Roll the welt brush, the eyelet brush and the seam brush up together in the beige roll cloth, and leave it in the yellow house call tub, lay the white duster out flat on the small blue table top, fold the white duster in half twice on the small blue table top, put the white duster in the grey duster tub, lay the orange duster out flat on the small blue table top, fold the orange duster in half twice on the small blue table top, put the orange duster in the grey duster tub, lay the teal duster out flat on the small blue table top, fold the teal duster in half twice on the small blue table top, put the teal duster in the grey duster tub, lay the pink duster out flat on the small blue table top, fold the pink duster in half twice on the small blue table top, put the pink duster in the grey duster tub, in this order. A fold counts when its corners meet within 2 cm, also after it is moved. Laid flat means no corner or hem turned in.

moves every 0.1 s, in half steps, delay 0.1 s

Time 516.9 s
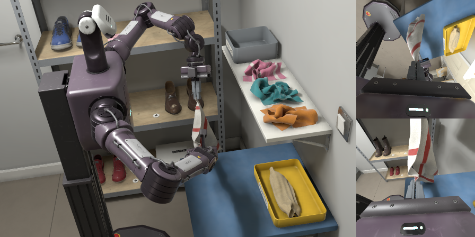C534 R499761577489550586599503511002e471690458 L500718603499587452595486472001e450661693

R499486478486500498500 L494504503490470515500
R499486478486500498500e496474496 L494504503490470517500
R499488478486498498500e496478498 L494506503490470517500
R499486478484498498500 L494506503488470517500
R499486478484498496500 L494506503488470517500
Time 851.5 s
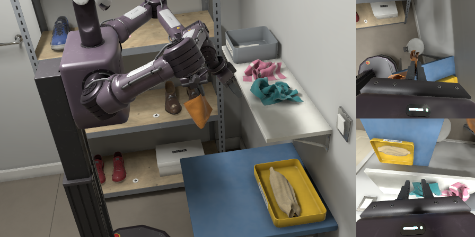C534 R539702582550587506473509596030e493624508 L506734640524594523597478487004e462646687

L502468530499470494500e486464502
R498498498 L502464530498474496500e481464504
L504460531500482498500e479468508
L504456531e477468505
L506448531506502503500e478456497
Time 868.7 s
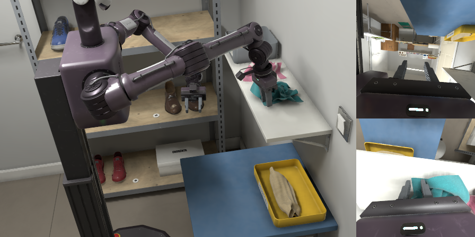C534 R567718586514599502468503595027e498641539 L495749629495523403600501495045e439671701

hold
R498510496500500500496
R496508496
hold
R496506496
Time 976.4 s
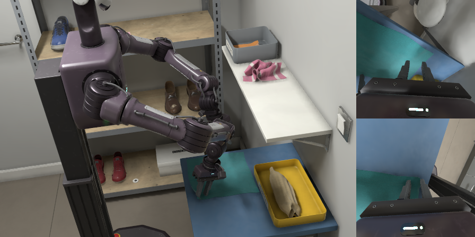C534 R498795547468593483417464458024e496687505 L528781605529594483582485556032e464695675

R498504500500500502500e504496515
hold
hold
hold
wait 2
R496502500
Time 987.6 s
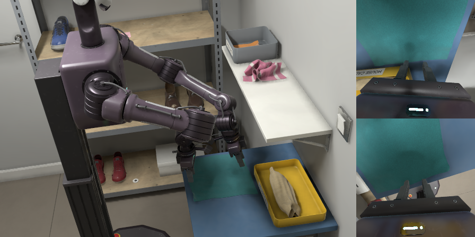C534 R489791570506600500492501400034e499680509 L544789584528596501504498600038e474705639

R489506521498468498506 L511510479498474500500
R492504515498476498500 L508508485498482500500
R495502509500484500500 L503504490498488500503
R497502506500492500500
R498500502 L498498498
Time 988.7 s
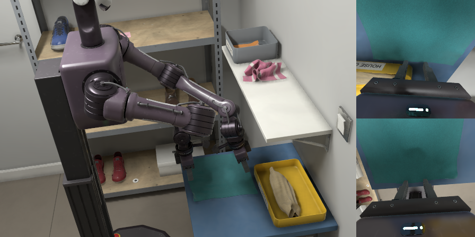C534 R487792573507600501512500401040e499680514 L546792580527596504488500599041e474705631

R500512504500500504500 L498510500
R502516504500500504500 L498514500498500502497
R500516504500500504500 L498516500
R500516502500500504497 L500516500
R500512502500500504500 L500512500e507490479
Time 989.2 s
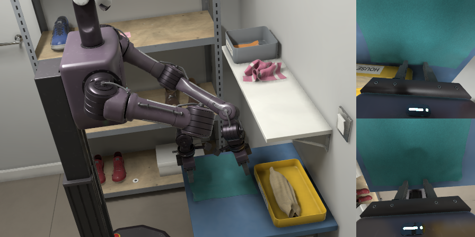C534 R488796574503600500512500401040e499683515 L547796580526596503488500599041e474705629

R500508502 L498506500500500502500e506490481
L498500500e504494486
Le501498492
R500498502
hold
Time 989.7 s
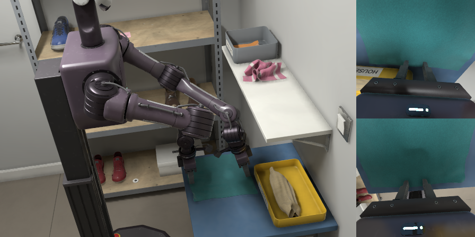C534 R488798574502600500512500401037e499684516 L547797580525597503488500599038e474704627

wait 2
L498500502
L498504502500500498500
L496506502
hold
L496506504500500500495
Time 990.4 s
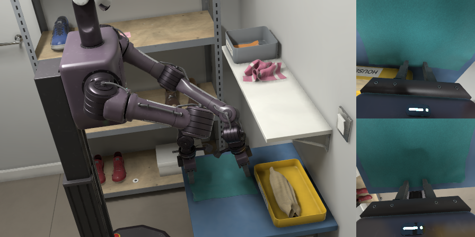C534 R488798574502600500512500401037e499683516 L547797580526596503488500599038e474705627

hold
L496504504
hold
hold
L496506502
L496504502500500500496
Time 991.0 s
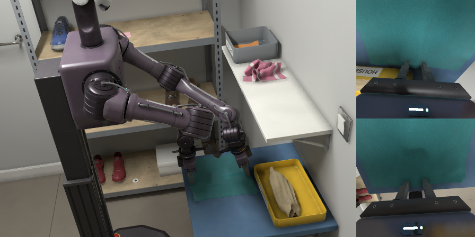C534 R488798574502600500512500401037e499684516 L547797580526596503488500599033e474705627

hold
hold
hold
L496504502500500500494
hold
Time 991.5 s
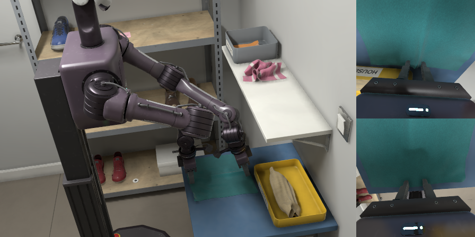C534 R488798574502600500512500401037e499684516 L547797580527596503488500599023e474705627

hold
hold
L496506502500500502495
hold
L496504504500500500500
hold
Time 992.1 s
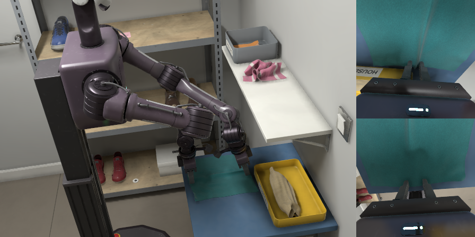C534 R488798574502600500512500401037e499684516 L547797580526596503488500599019e474704626

L496504504500500500494
hold
hold
L496506502
L496506502500500500494
L496504502500500500494
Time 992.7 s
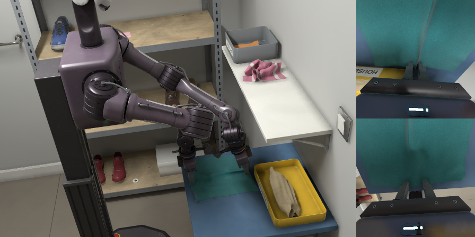C534 R488798574502600500512500401037e499683516 L547797580526596503489500599005e474704626

hold
L496506502500500500495
hold
hold
L496504502
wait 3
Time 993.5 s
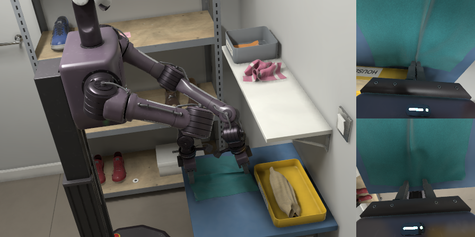C534 R488798574502600500512500401037e499684516 L547797580526596503489500599002e474705627

R498502500
R498506500500500502500
R498508500
R498508500
R498508500500502500496
R498506500
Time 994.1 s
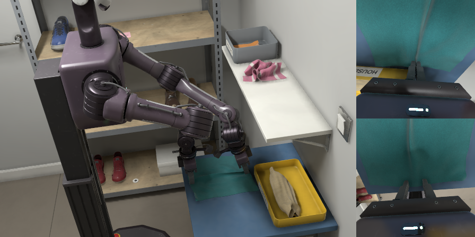C534 R488798574501600500512500401037e498684516 L547797580527596503489500599002e474704627

R498504500500500500500
hold
hold
hold
R498504498500500500495
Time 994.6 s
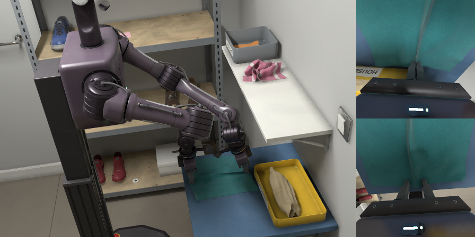C534 R488798574501600500512500401033e498684516 L547797580526596503489500599002e474704627

hold
hold
hold
R498504498500500500495
hold
R498506500
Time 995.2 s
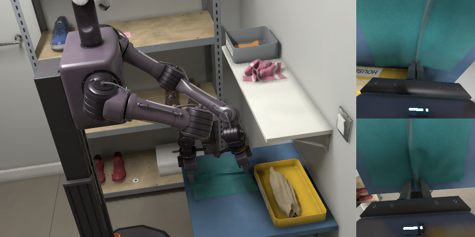C534 R488798574501600500512500401024e498684515 L547797580527596503489500599002e474704627

hold
R498504500500500500495
hold
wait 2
R498504498500500500493
hold
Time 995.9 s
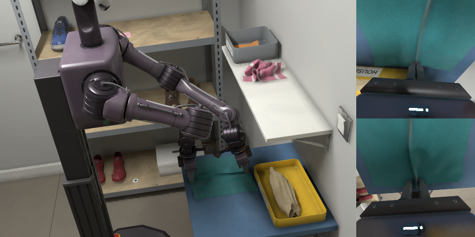C534 R488798574501600500512500401012e498684516 L547797580526596503489500599002e474704627

hold
R498506500
R498506500500500500494
R498504500500500500494
hold
R496504500500500500495
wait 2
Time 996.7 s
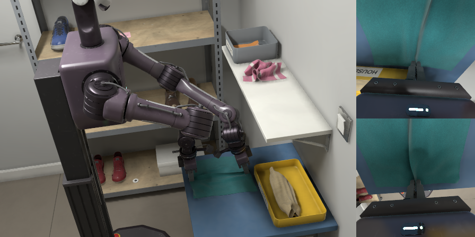C534 R488798574501600500512500401004e498684516 L547797580526596503489500599002e474704627

hold
R498506500
hold
R498504500
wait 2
R496500500500500498500 L494500501
R496494500 L494496501
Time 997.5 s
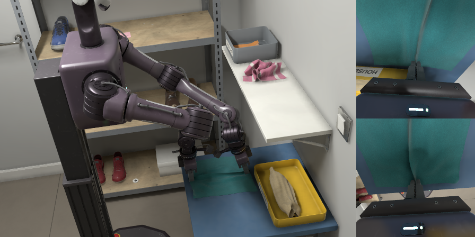C534 R488798574502600500512500401002e498684515 L547797580526596503489500599002e474705627

R494484499500500498500 L492486501500498502500
R492476499 L490476503
R490470499500500496500 L489470505
R490466499 L489466505
R488458503 L487458505
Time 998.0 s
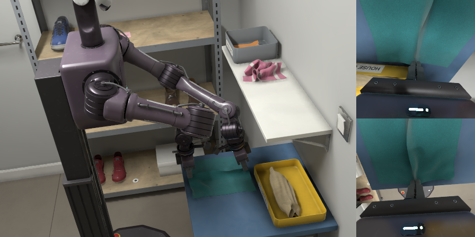C534 R486792574504600501511501401002e499681513 L545791580526597503488500599002e474705631

R487450505504498500500 L485450506
R483442508508498501500 L482442512502498502500
R480434514512500501500 L480434516504498502500e506490515
R478436518512500501500 L478436519506500501500e506488515
R480446520512500501500 L479444524
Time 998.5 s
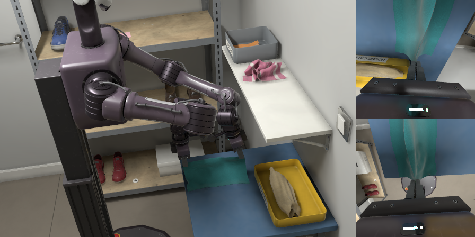C534 R482775577503600509512509401002e500673507 L541775583525597505487498599002e474704638

R481460524510500501500 L483458528504498500500
R483472526506498503500 L485470528
R487476527506500501500 L489472523502500500500e516472522
R486474531508500501500 L487474529502500500500e534438540
R483472544508500501500 L482472546504498500500e532428556
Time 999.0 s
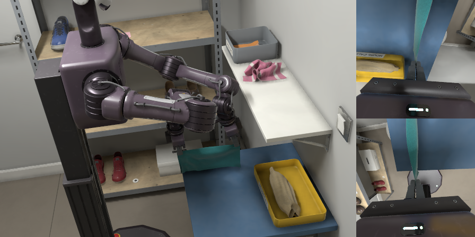C534 R478767584502599517512517402002e501671508 L537766591526596508487496599002e477698645

R481476558508500501500e505496539 L479476562504498502500e517438560
R484486565508500501500e505500545 L482486566e505450557
R486494565506498501500 L488496567502500502500e500458552
R488500569506500501500 L490500569504500500500e494460552
R490502571506500501500 L490500571e490458553
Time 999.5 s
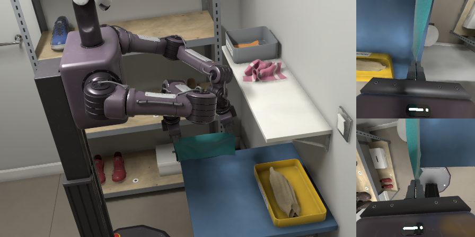C534 R475764601501597523512523403002e502672521 L533763609524596511486492599002e478684662

R490504571 L488504569502498500500e484468550
R490506565504500498500 L488506565e479486544
R491506555504500498500 L491506555502500500500e480494534
R493508539 L493508539504500500500
R496510520502500500500 L496510518
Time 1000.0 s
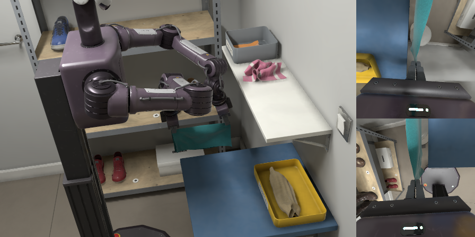C534 R473766618501597525513525404002e499675535 L531765625524596513485491598002e473679674

R498516504 L497516506504498500500
R500528498 L498528500
R498540496 L498540498504500500500
R498550498 L498550498
R498554498 L498552496502500498500
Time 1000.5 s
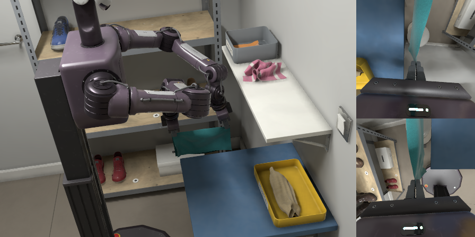C534 R473775619500597526512525404002e498680537 L531775626523596515485488598002e473683671

R498554498 L496552496
R499550494 L497550494502500500500
R500546486 L498546486
R501542478 L501540478
R502534468 L502534468
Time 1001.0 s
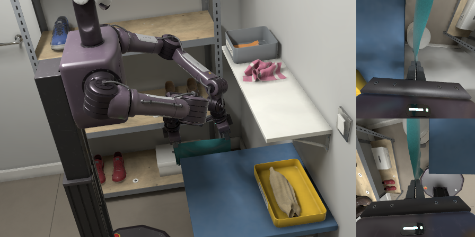C534 R473789617500597526512526404002e495687536 L531789624523596516485487598002e474690666

R503524458 L503522460498500498500
R504514448 L502514448496500500500
R505510438e512490453 L505510438496500500500
R506508434498500500500 L506508434496502500500
R506506432496500500500 L506506432494502497500
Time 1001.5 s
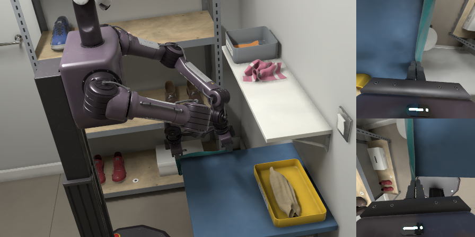C534 R475794602501597525512525404002e497686525 L533794609523596513485490598002e476695655

R506506432492500499500 L506504432
R508506434490500499500 L506502434496500500500
R507504438490500499500 L506502436
R505506440490500499500 L503504440498502500500e509502443
R503506440490500499500 L503504442498502500500e507500444
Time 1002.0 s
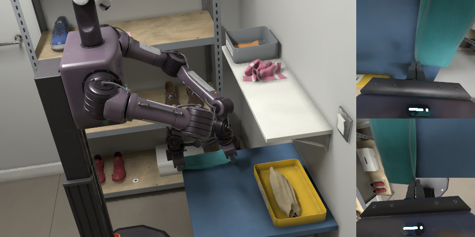C534 R477796584502598517513517402002e498684515 L535795591524597510486493599002e479697641

R505504444490500499500 L505504444e503502442
R504504448490500499500 L504504448498500500500e501502444
R503504454492502499500e497500473 L503502456e500500452
R502504468494502499500e493508473 L502502468498500498500e498500464
R500502480496500500500e494508481 L500502480
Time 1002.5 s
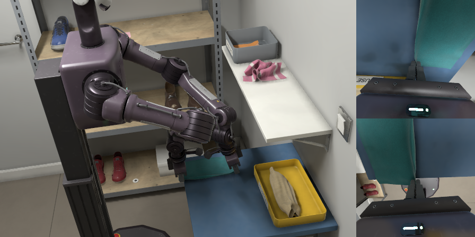C534 R478797571502599510512510401002e498683507 L537797578525597509486495599002e479698628

R501500492e497504492 L499500492498500500500
hold
hold
hold
R496500500498500500500 L496498500
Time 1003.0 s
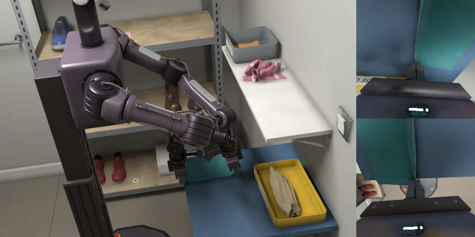C534 R479797570503600509512509401002e497683506 L537797577525597508487495599002e479698626

R496498498 L496496498
R496498496496500500500 L496496496
R497498494494500499510 L497498494498502500510
R497498494496500500504 L496498496498502500504
R497500494496500500507 L496498496498500498507
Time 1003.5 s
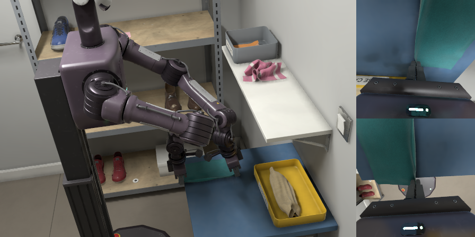C534 R478797569503600506512506401002e498683507 L537797575525597507487496599002e479698626

R497500494 L496498496498500498500
R498498496498500500511 L496498496498500500512
R499498494 L498498496
R499498494498500500505 L498498496498502500506
R499500494 L496498496
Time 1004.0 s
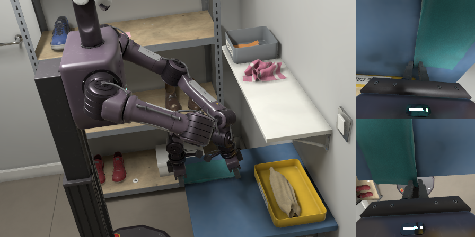C534 R478797567503600504512504401019e498683507 L537796574525597505488498599019e479698626

R498498496498500500504 L498498496498500500504
R499498492496500500500 L499496492
R499496492496500498503 L499494492498500500503
R501494492496500498500 L497494492
R501492492496500500500 L499492494
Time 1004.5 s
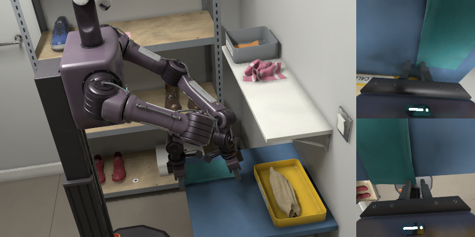C534 R478796564504600501512501401026e498683507 L537796571525597504488499599026e479698625

R498488496 L498488496
R498484498500502500503 L498484498498500500503
R498478498 L496478500
R498474500 L498474500
R498476502 L498474500
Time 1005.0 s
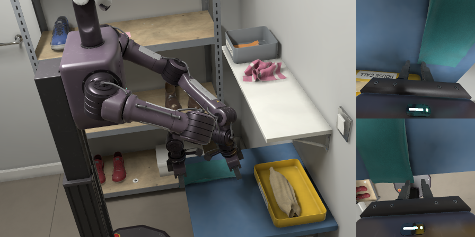C534 R479791563503600501511500401029e498680505 L537791570526597503488500599029e480696626

R498482502500500498504 L496476504500502500503
R496488502502506496500 L491476509500508498500
R494490501505514493500 L488476517502514496500
R494492503509522489500 L483476524503520494500
R494492503514528486500 L478478530503526492500e506484555
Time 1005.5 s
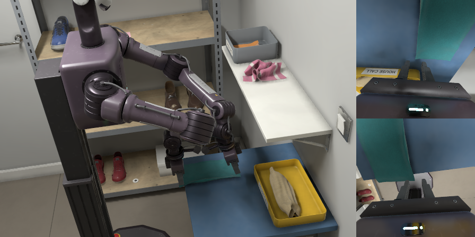C534 R478788564509599504502504400033e498680502 L535785573528596501498499600032e481695635

R492494501514530486500 L474482531505528493500
R494494501514528486504 L474482529505530493503
R494494503514528484500e492510483 L472486529503530492500
R494496503516528484506 L472488531505530493505
R494496503516528486500 L470490531505530491500
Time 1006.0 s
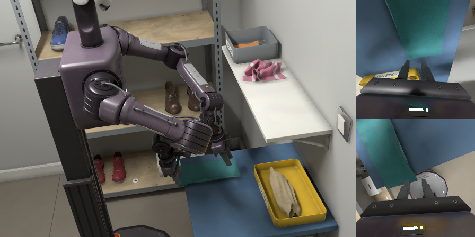C534 R477787564526596514476520405033e495683496 L528781582535594496526494596036e480690651

R492498501516528486507 L469492527505530489500
R492498503518526486500 L467496526505530489500
R492498503520522488500 L463498526508530487500
R494498503520522488500 L461500526508528483500e492478537
R491498505520520488503 L461500522508528483504
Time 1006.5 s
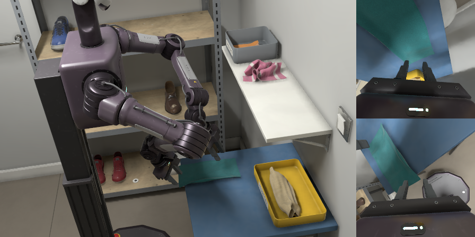C534 R475786564541589521457539418040e495683496 L519780589545589491551483584037e477685664

R487500511517514492500e499512508 L468498518508522487500
R495498505513510493500e465546452 L474498513505514491500
R498498496509510495500e451558440 L479500506505512491500
R500498496509510493500e453556458 L479500506505512491500
R500498496511510491500e456556479 L475500509505516489500
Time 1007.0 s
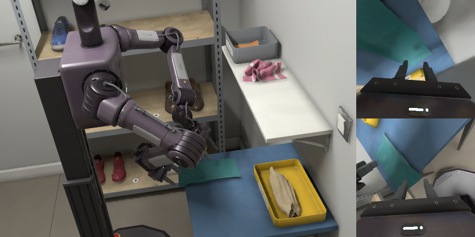C534 R474786565549583525451550429043e488694490 L512780592553584488561472574041e476681669

R498500498515514490500e458558495 L464500514508522483500
R498500502520518488503e461558507 L456500515510524481503e502484504
R498500502522518486500e463552510 L452498510513524479500e509488495
R498498502522514488504e464542502 L455500509513524479500e515490480
R500498500519512490500e469530492 L461500503510520481500e510504481
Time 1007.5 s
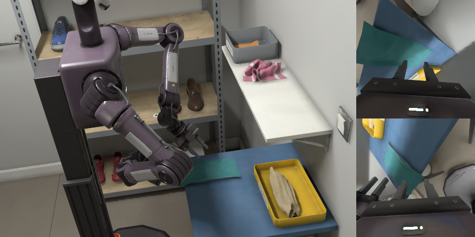C534 R473786565560574531448566446047e477708491 L500780595563576484569454555044e478676668

R502500500517510492500e471522489 L466500498508516485500e485540504
R500500502515510494500e471518487 L466502498510514485500e459570523
R498498502515510494500e471516487 L463504504512516483503e447586520
R498498504517508494500e471514487 L461504503512516481500e451582508
R500500502519510494500e470514484 L458506501513518479500e453582492
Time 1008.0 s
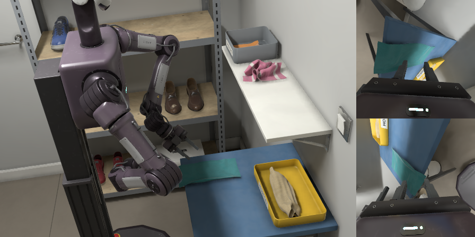C534 R474786565567564536448576461047e468713487 L490781596571568481569439539044e468694670

R500502500521510494503e464516484 L452508498517520478505e450582484
R500502502523510493500e461516485 L450510498519518474500e442580481
R500502502523510493500e461516489 L450512496517518472500e416578496
R500504502521508490500e461516491 L450516496517518472500e385572517
R500506502520508488504e460518495 L453518503517514472500e377558518
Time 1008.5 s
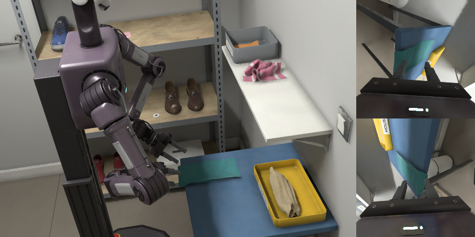C534 R474788566575552541451585483050e458718484 L477785595581554477558420516049e447715670

R498508502520506486500e458520501 L461522503516512470500e389546503
R498514502518504484500e457522507 L468526502512510467503e401540488
R496526500513502479500e442528515 L476534501508504467500e407538471
R490540497507500471503e416536526 L480544500506502466505e409538451
R485548494504500468500e403538541 L482548502504500468500e415536438
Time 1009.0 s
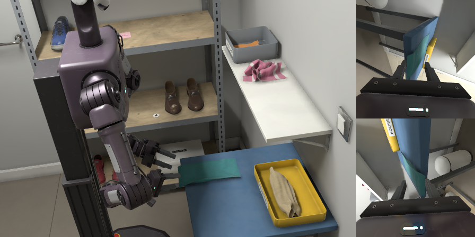C534 R474794566584530545468595497054e441726487 L469794596593529476531405503054e419726664

R483546494502500470500e403534551 L486544502501500472500e426530431
R485532494500500480500e431520542 L490530503502500482500e450518446
R493514495499500492500e469508521 L494514503
hold
hold
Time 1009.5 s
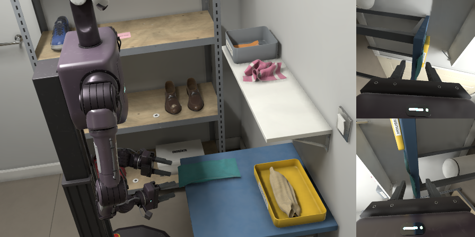C534 R471801565588516545483599498054e427730496 L467800596596516477517402502054e408731653

R500500500
hold
L498500498
hold
hold
